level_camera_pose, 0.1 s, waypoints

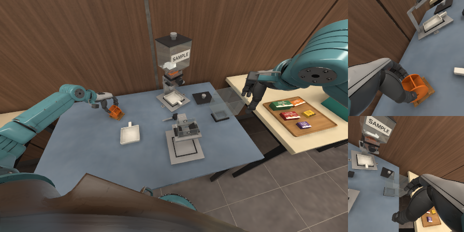R 249 276 286, 0 100 0, 27 0 96, 68, tips 16 5 125, 22 88 126, 4 88 126. L -369 515 473, 1 100 0, -36 0 -93, 41, tips 15 -18 125, 21 -73 125, 4 -74 125. Base. Camera 588, 0 78 62, 100 0 0
R562569321500600500527500596068t500500500i500500500m500500500 L408629368501600500464500407041t500500500i500500500m500500500 B500500500

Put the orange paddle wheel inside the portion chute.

Rt500499500i500501500m500501500 L408628368502600499464500407023t503462487i499525492m500513496
